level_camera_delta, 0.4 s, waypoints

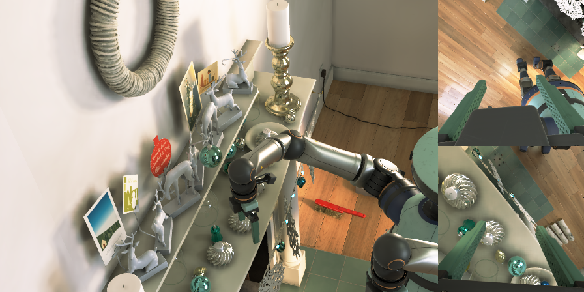R -68 1345 1074, 0 100 0, 41 0 -91, 80. L 216 1195 693, 0 100 0, -41 0 91, 80. Camera 2608, -8 69 72, 99 11 0

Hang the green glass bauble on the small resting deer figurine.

R500471500 L500471500
